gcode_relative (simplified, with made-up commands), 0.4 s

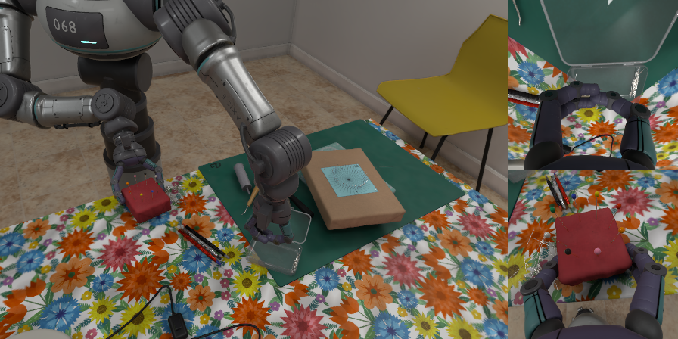R 305 176 17, 65 50 -57, 61 -79 1, 60, tips 0 -36 96, 8 35 98, -8 35 97. L 375 413 29, -1 0 -100, 29 96 0, 0, tips 0 3 83, 8 0 84, -8 -2 84. Camera 732 415 471, -76 -7 -64, -15 99 7

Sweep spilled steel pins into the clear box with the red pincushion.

T1 G91 G1 X0.0 Y0.0 Z0.0 A0.0 B0.0 C0.0 S44.9
T2 G91 G1 X7.5 Y12.9 Z-10.4 A0.0 B0.0 C6.5 S0.3
T2 M100 (thumb) 0.0 -2.8 -2.2
T2 M100 (index) 0.0 3.0 -1.4
T2 M100 (middle) 0.0 2.4 -1.1
